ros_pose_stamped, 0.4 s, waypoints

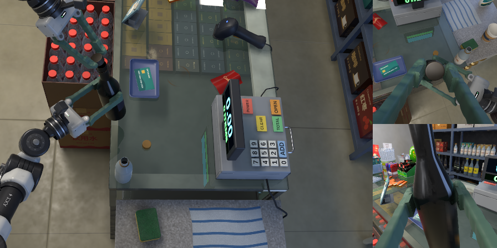R 640 44 1165, 74 67 -2, 66 -73 16, 60. L 606 60 1312, 60 -30 -74, -45 -89 -1, 30. Camera 663 -552 2309, 15 39 -91, 99 -3 15
right_pose: {position: {x: 0.6401, y: 0.0436, z: 1.1647}, orientation: {x: -0.643, y: -0.310, z: -0.672, w: 0.198}}
right_gripper: {position: 0.0601}
left_pose: {position: {x: 0.6057, y: 0.0599, z: 1.3118}, orientation: {x: 0.908, y: -0.217, z: 0.350, w: 0.080}}
left_gripper: {position: 0.0302}

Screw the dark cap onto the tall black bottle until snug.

right_pose: {position: {x: 0.6396, y: 0.0439, z: 1.1668}, orientation: {x: -0.642, y: -0.310, z: -0.673, w: 0.198}}
right_gripper: {position: 0.0505}
left_pose: {position: {x: 0.6083, y: 0.0596, z: 1.3044}, orientation: {x: 0.907, y: -0.214, z: 0.354, w: 0.082}}
left_gripper: {position: 0.0000}
